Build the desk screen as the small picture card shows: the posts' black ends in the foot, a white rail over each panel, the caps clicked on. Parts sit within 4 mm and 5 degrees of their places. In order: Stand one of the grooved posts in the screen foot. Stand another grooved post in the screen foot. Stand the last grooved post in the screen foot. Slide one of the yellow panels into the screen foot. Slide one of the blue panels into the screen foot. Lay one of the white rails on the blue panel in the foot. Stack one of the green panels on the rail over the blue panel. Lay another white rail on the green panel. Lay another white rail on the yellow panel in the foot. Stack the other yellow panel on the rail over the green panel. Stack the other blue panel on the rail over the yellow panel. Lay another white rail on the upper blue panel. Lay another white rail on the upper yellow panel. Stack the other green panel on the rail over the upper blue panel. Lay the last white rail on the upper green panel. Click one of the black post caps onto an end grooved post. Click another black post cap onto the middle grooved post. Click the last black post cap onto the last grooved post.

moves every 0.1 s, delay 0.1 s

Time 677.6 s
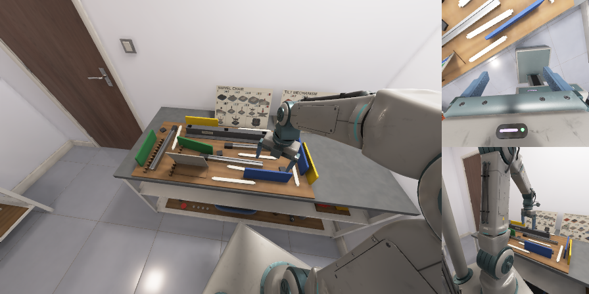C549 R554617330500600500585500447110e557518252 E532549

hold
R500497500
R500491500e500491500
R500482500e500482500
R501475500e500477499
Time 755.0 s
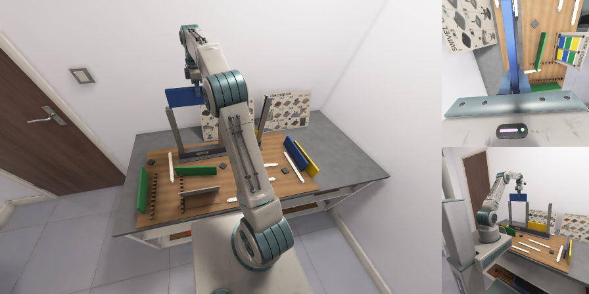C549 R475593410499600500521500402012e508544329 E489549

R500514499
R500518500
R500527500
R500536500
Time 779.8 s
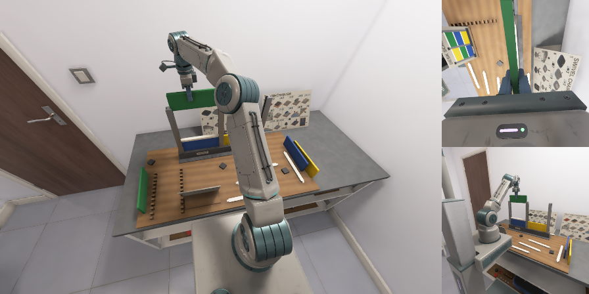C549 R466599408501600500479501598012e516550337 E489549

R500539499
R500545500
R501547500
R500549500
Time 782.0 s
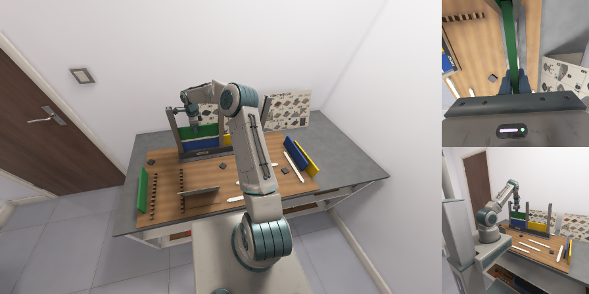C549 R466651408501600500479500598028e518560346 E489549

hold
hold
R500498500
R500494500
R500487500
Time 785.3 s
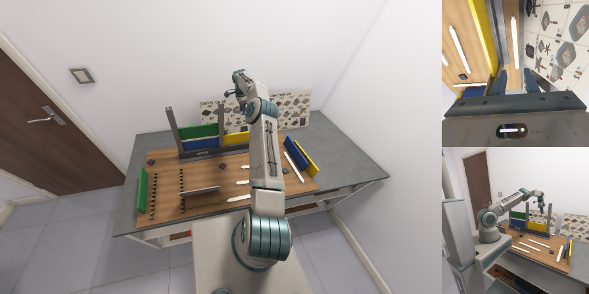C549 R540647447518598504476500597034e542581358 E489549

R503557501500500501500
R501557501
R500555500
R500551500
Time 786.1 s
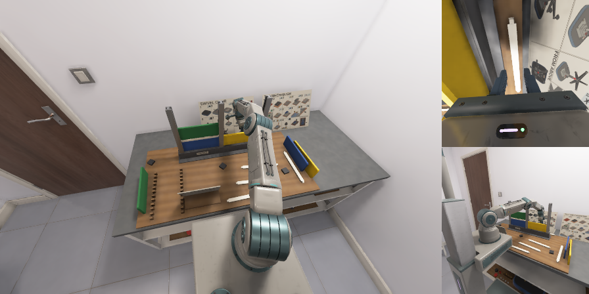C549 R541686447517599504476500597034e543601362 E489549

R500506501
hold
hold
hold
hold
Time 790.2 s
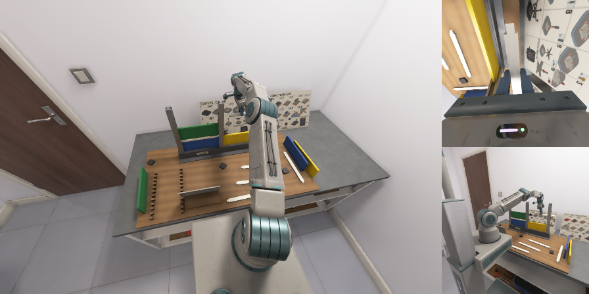C549 R533640444517598504477500597019e539575356 E489549

R465457487
R464458487
R463458487
R462460486500501500500
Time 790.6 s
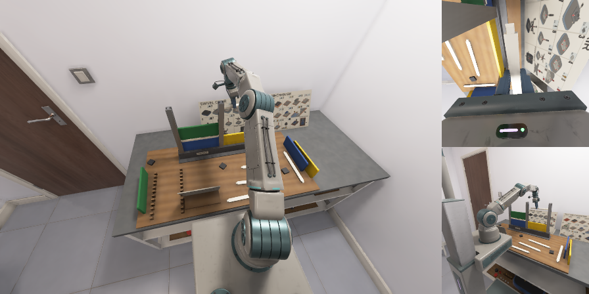C549 R519622439518598504477500597019e531567352 E489549

R461461486
R460463485
R459464484500501500500
R458468481500502500500
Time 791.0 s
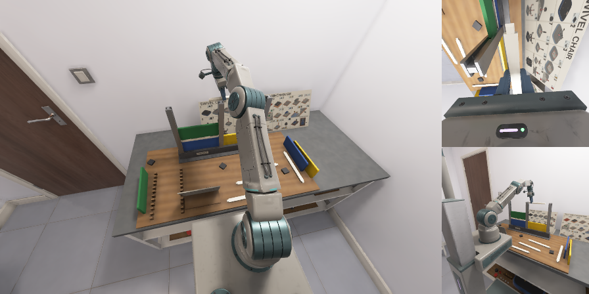C549 R503606433518598504478500597019e521563349 E489549

R457471478500502500500
R456475474499502500500
R455479471499502501500
R455487470
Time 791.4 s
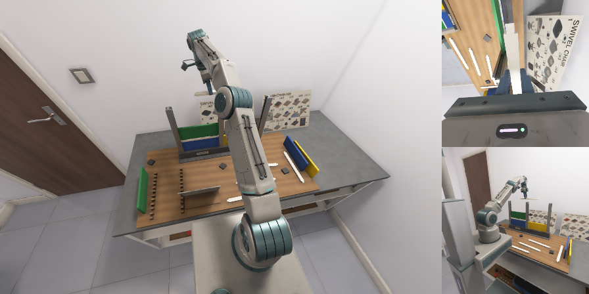C549 R485595423518598503481501598019e511560344 E489549

R455494469500501500500
R458502473500500500500e489489487
R462509478500498500500e491493491
R473513485e494496494
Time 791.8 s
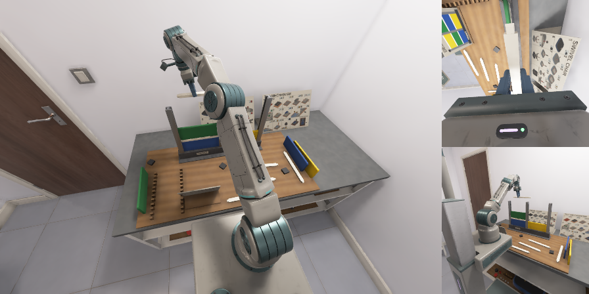C549 R467593411518598503481500598019e506555339 E489549

R482514490e497497496
R491512495500499500500e501499498
R497511499
hold
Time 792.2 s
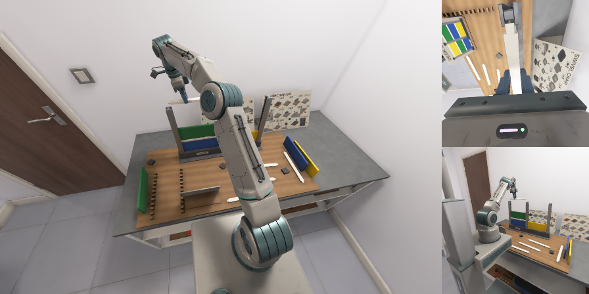C549 R461599407518598503479501598019e505555338 E489549

R501502500
hold
hold
R501503500
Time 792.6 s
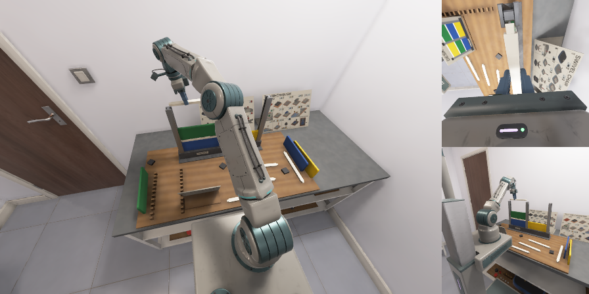C549 R461600407518598503479501598019e506554338 E489549

R501506499500500501500
R501509499
R500510499
R499511500
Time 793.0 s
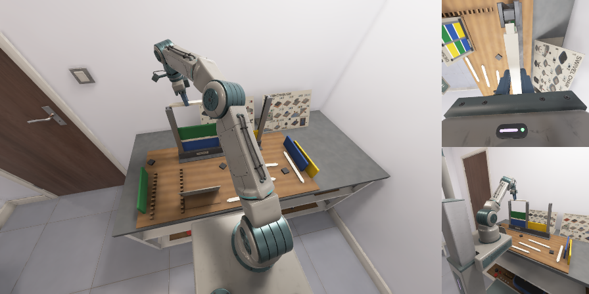C549 R461603407517599503479500598019e507553338 E489549

R500511500
R501515500
R501520500
R500529500
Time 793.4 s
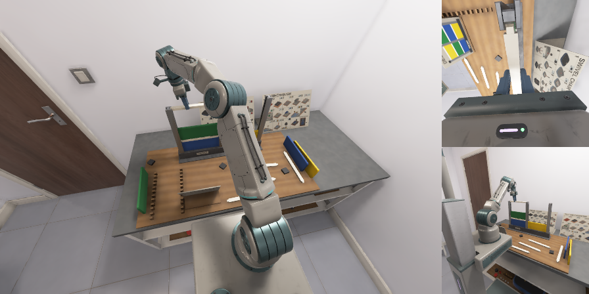C549 R461609407517599503479500598019e508554338 E489549

R500535500
R500540500
R500540500
R500536500
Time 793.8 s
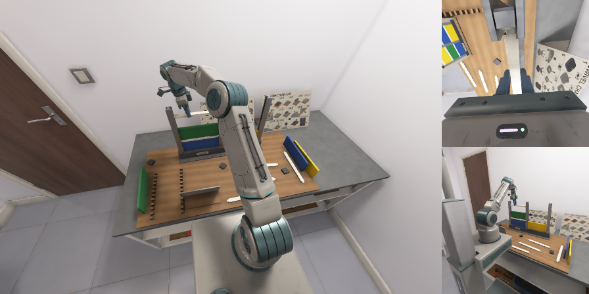C549 R461624407517599503479501598019e509556340 E489549

R500530500501500500500
R500524500
R500519500
R500513500
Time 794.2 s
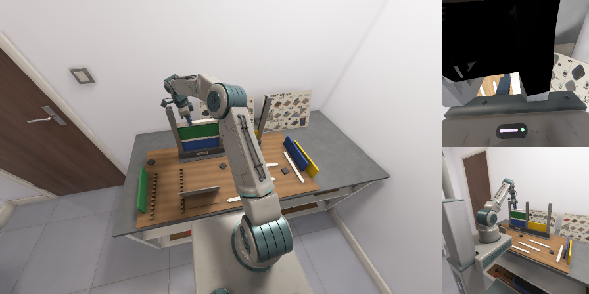C549 R461636407517598504479500598019e509558342 E489549

R500507500
hold
R500501499
hold
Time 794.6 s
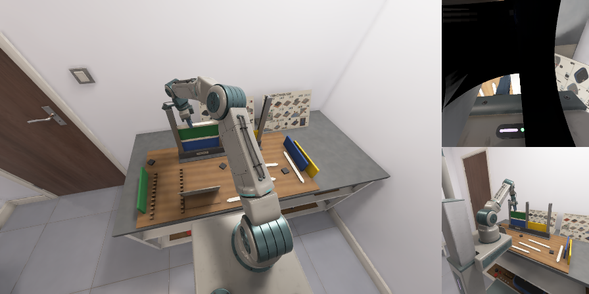C549 R461638407517598504479500598019e509559342 E489549

hold
R500501500500500500517
hold
hold
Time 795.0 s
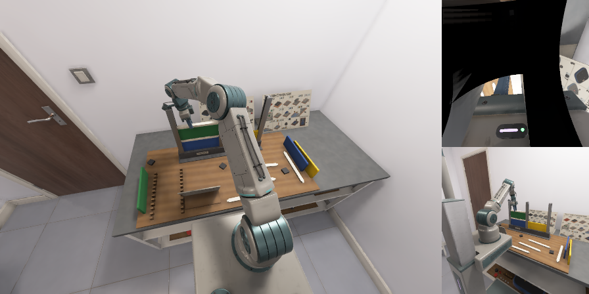C549 R461638407517598504479500598036e509559342 E489549

hold
R500499500
R500494500
R500488500
R500482500
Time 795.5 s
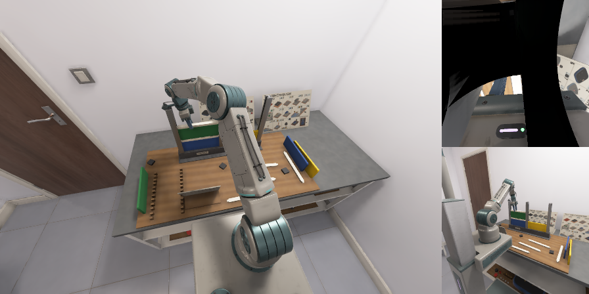C549 R461636407517598504479500598036e509558342 E489549

R502480499
R507482497
R515486493499500501500
R527488488499501502500
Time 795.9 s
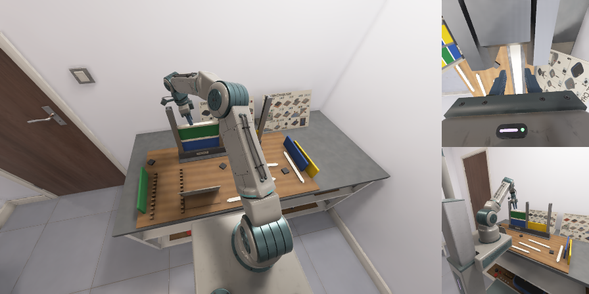C549 R464629406517599504479500598036e511554339 E489549

R537489483500501502508
R545492478500501502500
R549496476499501502500
R550502475499502502500
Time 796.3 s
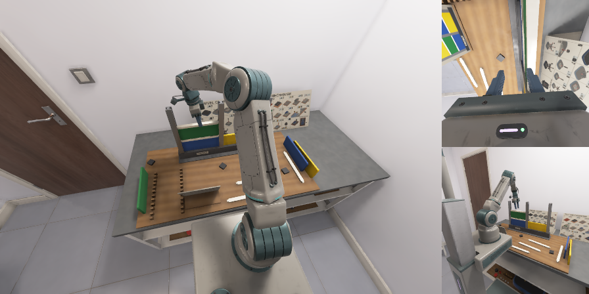C549 R481626398514599503481500598044e525541331 E489549

R550507475499502502500
R548513474499501502500
R547518474499501502500
R545522474499501503500e524488481
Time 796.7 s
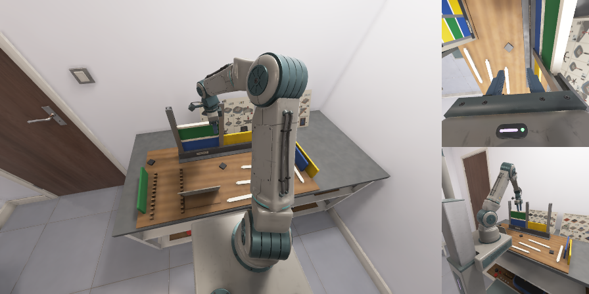C549 R501631387511599502483500599044e536532320 E489549

R544524474499501503500e523491484
R543525474499501503500
R542525474499502503500
R542525473499502503500
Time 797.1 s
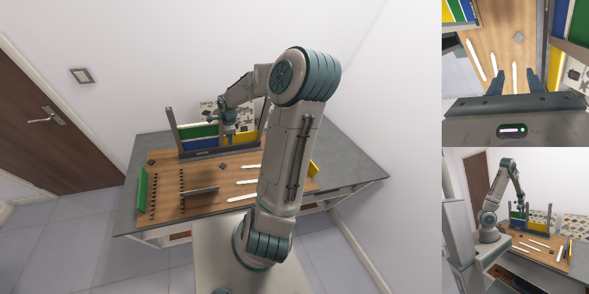C549 R519642377506600501485500599044e544529314 E489549

R542525473500502503500
R542527473500501503500
R540529473499501503500
R538532475
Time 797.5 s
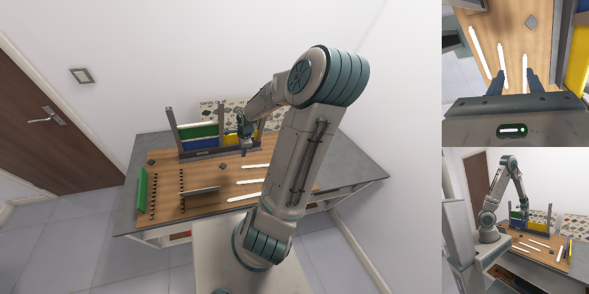C549 R537653366502600500487500599044e552528311 E489549

R536535477500501501500
R532535479
R527533482
R520528487
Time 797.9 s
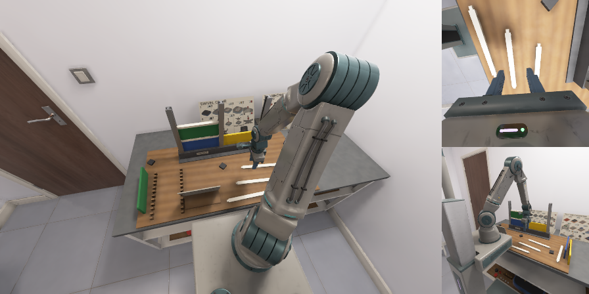C549 R550667358500600500488500599044e559532315 E489549

R513525491
R507525496
R502528499
R500530500
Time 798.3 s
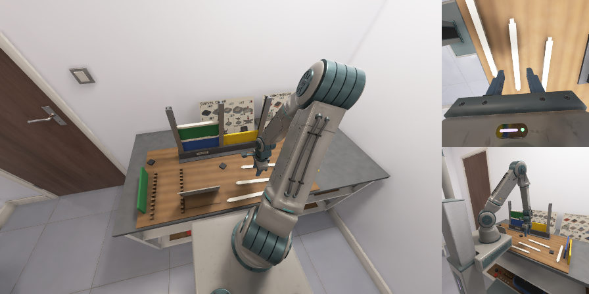C549 R554678355501600500488500599044e560538323 E489549

R500529500
R500522500500500500500
R500514500
R500506500
